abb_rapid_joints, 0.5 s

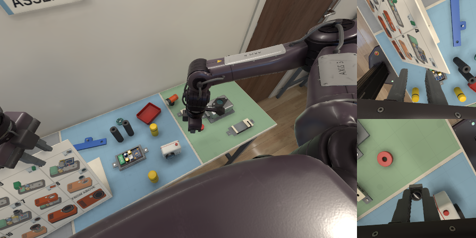R joints 89 55 -112 115 -69 -10 86, 394 -230 120, 0 -1 -100, -88 47 -1, 16. L joints 139 50 -132 124 -72 23 40, 403 226 313, 0 0 -100, 89 -46 0, 28. Torso joints 870. Base. Camera 119 -30 715, 49 -23 -84, -43 -90 0
T_ROB_R: MoveAbsJ [89.3,54.8,-112.5,114.8,-69.3,-10.3,86.2], vmax, fine, tool0;
T_ROB_R: g_MoveTo 16.5;
T_ROB_L: MoveAbsJ [138.7,49.7,-131.5,124.1,-72.1,23.4,39.6], vmax, fine, tool0;
T_ROB_L: g_MoveTo 27.8;
Set_torso [869.6];
Set_base [0.0,0.0,0.0];

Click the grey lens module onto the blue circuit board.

T_ROB_R: MoveAbsJ [88.2,27.0,-107.5,104.2,-72.7,-6.5,90.4], vmax, fine, tool0;
T_ROB_R: g_MoveTo 6.7;
T_ROB_L: MoveAbsJ [138.6,49.8,-131.6,124.3,-71.9,23.1,39.7], vmax, fine, tool0;
Set_torso [871.2];
Set_base [-0.1,-0.2,0.0];
